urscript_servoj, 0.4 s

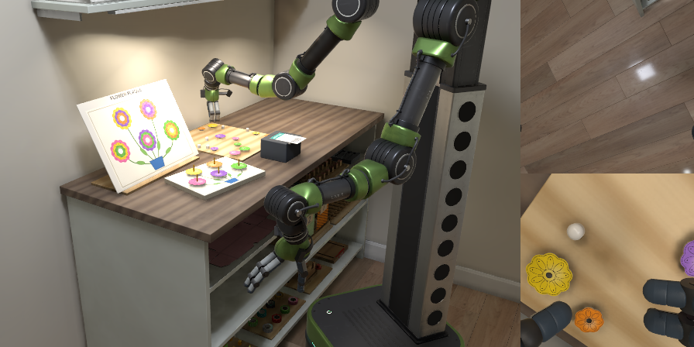R joints 54 32 65 -27 -68 -135, 413 -759 855, 0 0 -100, 10 100 0, 47, tips 0 -33 129, 12 32 130, -12 32 131. L joints 16 18 73 2 -114 -15, 566 325 765, 32 -11 -94, -95 -7 -31, 126, tips 0 75 145, 12 -74 147, -12 -74 147. Torso joints 628. Base. Camera 1011 1373 1538, -33 -86 -39, -94 35 1
servoj([0.9447, 0.5640, 1.1366, -0.4773, -1.1847, -2.3526]) # right
rq_move(160) # right
set_thumb([0.000, -0.033, 0.129]) # right
set_index([0.012, 0.032, 0.130]) # right
set_middle([-0.012, 0.032, 0.131]) # right
servoj([0.2758, 0.3208, 1.2794, 0.0320, -1.9932, -0.2586]) # left
rq_move(0) # left
set_thumb([0.000, 0.075, 0.145]) # left
set_index([0.012, -0.074, 0.147]) # left
set_middle([-0.012, -0.074, 0.147]) # left
set_torso([0.628])
set_base([0.000, 0.000, 0.0000])

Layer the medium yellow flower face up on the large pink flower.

servoj([1.0164, 0.7023, 0.8294, -0.4763, -0.9916, -2.3421]) # right
set_index([0.012, 0.031, 0.130]) # right
servoj([0.2763, 0.3214, 1.2778, 0.0316, -1.9927, -0.2590]) # left
set_base([0.000, 0.000, -0.0001])
